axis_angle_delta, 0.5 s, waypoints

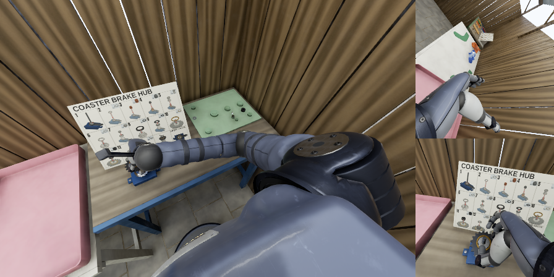R 499 27 1000, 20 46 -86, 93 -37 2, 28, tips 16 17 107, 17 76 108, 7 44 67, -10 41 60, -22 40 54. L 476 443 1339, 100 1 7, -2 -92 40, 96, tips 15 12 123, 21 -106 124, 4 -106 125, -13 -107 122, -28 -104 102. Base. Head -36 55. Camera 108 -43 1518, 47 -34 -82, -59 -80 0

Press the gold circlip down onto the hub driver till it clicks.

right position: 0.0 0.0 1.6; rotation: -0.69 0.11 0.71 20.0; gripper: 2.7; thumb: 0.0 0.1 0.0; index: 0.0 0.0 0.0; middle: 0.0 0.0 0.7; ring: 0.0 0.0 0.4; little: 0.1 -0.1 0.5
left position: 0.0 0.0 0.0
base: 0.0 0.0 0.0
head: 0.1 0.0
